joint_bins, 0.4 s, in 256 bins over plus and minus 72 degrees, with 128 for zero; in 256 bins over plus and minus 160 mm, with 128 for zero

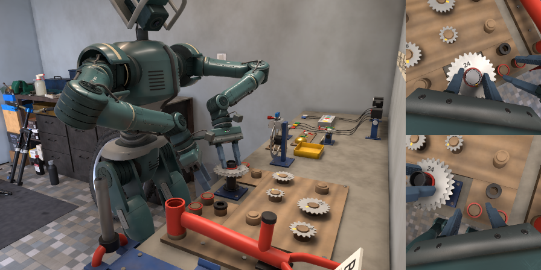R joints 82 51 -117 135 -144 60 73, 355 -130 74, 39 22 -90, 48 -88 -1, 55. L joints 85 22 -109 120 -134 64 75, 385 -18 100, 38 -29 -88, -59 -81 1, 42. Torso joints 437. Base. Camera 777 -834 469, -50 82 -28, 86 51 -3

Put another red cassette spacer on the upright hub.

128 128 128 128 128 128 128 127 128 128 128 128 128 128 128 133 128 128 128 128
